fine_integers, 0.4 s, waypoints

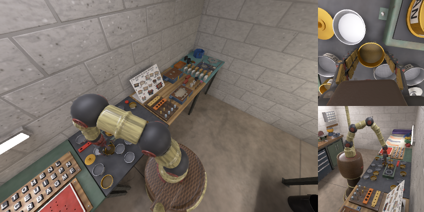R 512 196 36, 0 0 -100, 17 -98 0, 78. Base. Camera 26 137 960, 40 -48 -79, -77 -64 1
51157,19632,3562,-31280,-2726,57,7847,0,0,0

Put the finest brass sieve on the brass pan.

51168,19518,9721,-31379,-727,10,6872,-6,0,-1
